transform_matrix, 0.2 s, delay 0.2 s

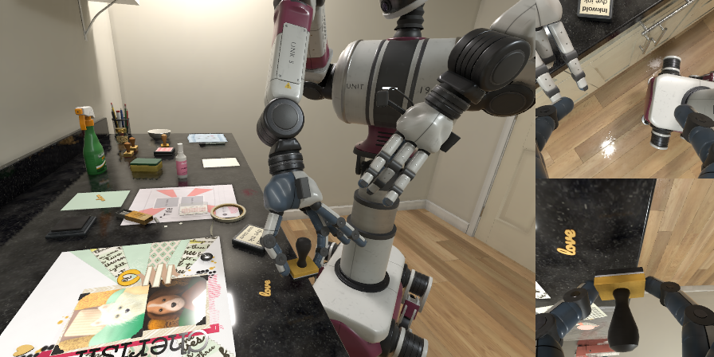R 577 -24 57, 27 39 -88, -79 61 3, 41, tips 0 -34 146, 23 103 128, 0 25 149, -23 104 128. L 407 43 170, 6 -48 -87, -99 -11 0, 96, tips 0 58 145, 23 -100 131, 0 -57 146, -23 -100 131. Camera 926 113 341, -80 -48 -36, -53 85 4
right matrix: -0.551 -0.791 0.267 0.577 -0.687 0.611 0.393 -0.024 -0.474 0.033 -0.880 0.057; gripper: 0.041; thumb: 0.000 -0.034 0.146; index: 0.023 0.103 0.128; middle: 0.000 0.025 0.149; ring: -0.023 0.104 0.128
left matrix: 0.095 -0.994 0.055 0.407 -0.869 -0.110 -0.482 0.043 0.485 -0.003 -0.875 0.170; gripper: 0.096; thumb: 0.000 0.058 0.145; index: 0.023 -0.100 0.131; middle: 0.000 -0.057 0.146; ring: -0.023 -0.100 0.131

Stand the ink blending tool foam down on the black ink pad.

right matrix: -0.569 -0.775 0.277 0.579 -0.673 0.631 0.385 -0.030 -0.473 0.033 -0.880 0.065; gripper: 0.026; thumb: 0.000 -0.028 0.146; index: 0.023 0.103 0.129; middle: 0.000 0.018 0.147
left matrix: 0.095 -0.994 0.056 0.407 -0.869 -0.110 -0.482 0.043 0.485 -0.003 -0.875 0.170; index: 0.023 -0.103 0.129; middle: 0.000 -0.056 0.147; ring: -0.023 -0.102 0.129
